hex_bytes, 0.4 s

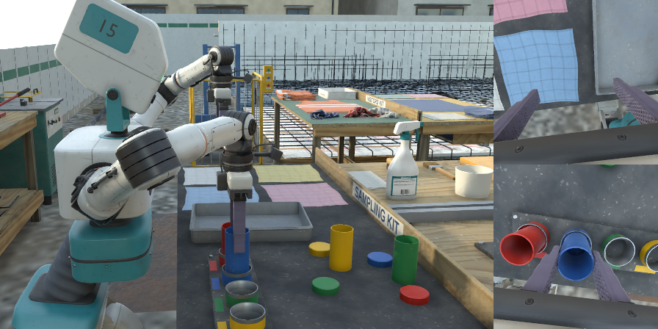R -20 449 1090, -1 100 0, 12 0 -99, 52. L -76 329 1621, 0 100 0, 12 0 -99, 128. Base. Camera 558, 0 24 97, 100 0 0

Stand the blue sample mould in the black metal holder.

8047FF8718008008009D2800800800800800800000800800800
